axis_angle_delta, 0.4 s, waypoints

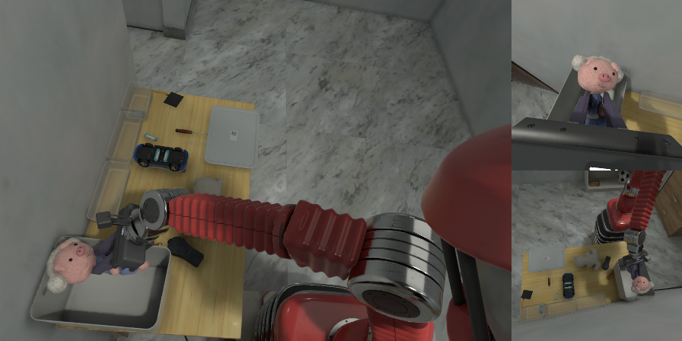R 170 659 243, -20 58 -79, 98 16 -13, 31. Camera -35 414 1043, 53 -11 -84, 4 -99 16

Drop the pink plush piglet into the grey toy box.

position: -3.8 1.4 -5.6; rotation: -0.21 0.15 -0.97 7.2; gripper: 2.7
